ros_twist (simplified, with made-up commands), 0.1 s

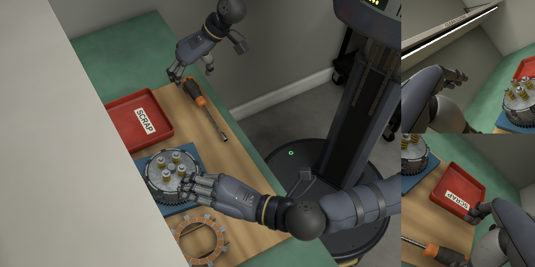R 333 -361 121, -2 -5 -100, 87 -49 0, 71, tips 15 3 124, 24 88 125, 6 90 125, -10 40 66, -22 39 60. L 610 -91 185, 15 -60 -78, -19 76 -62, 96, tips 15 12 123, 21 -106 124, 4 -106 125, -13 -107 122, -28 -104 102. Base. Camera 999 203 1117, -44 -36 -82, -63 78 0

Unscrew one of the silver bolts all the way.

right_twist: {linear: {x: 0.171, y: 0.096, z: 0.079}, angular: {x: 0.03, y: -0.04, z: -0.69}}
right_gripper: {position: 0.049}
right_thumb: {thumb_x: 0.000, thumb_y: 0.039, thumb_z: -0.001}
right_index: {index_x: 0.000, index_y: -0.029, index_z: 0.000}
right_middle: {middle_x: 0.000, middle_y: -0.033, middle_z: 0.000}
right_ring: {ring_x: 0.000, ring_y: 0.000, ring_z: 0.000}
right_little: {little_x: 0.000, little_y: 0.000, little_z: 0.000}
left_twist: {linear: {x: 0.000, y: 0.000, z: 0.000}, angular: {x: 0.00, y: 0.00, z: 0.00}}
left_gripper: {position: 0.096}
left_thumb: {thumb_x: 0.000, thumb_y: 0.000, thumb_z: 0.000}
left_index: {index_x: 0.000, index_y: 0.000, index_z: 0.000}
left_middle: {middle_x: 0.000, middle_y: 0.000, middle_z: 0.000}
left_ring: {ring_x: 0.000, ring_y: 0.000, ring_z: 0.000}
left_little: {little_x: 0.000, little_y: 0.000, little_z: 0.000}
cmd_vel: {linear: {x: 0.000, y: 0.000}, angular: {z: 0.00}}
